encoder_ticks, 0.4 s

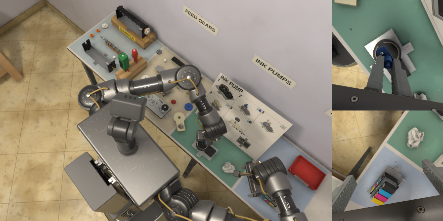R joints 127 59 -123 135 -77 14 -164, 380 -374 236, 0 0 -100, 55 84 0, 110. L joints 101 -23 -115 87 -68 9 72, 413 -100 105, 8 10 -99, 79 -61 0, 14. Torso joints 808. Base. Camera -27 -244 1385, 28 28 -92, 76 -65 3
3499,2717,653,3582,1171,2202,177,110,3193,1785,736,3041,1279,2150,2869,14,808,0,0,2048

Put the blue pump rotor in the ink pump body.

3502,2720,653,3583,1169,2204,175,110,3118,1783,776,2995,1211,2088,2824,9,806,0,0,2048
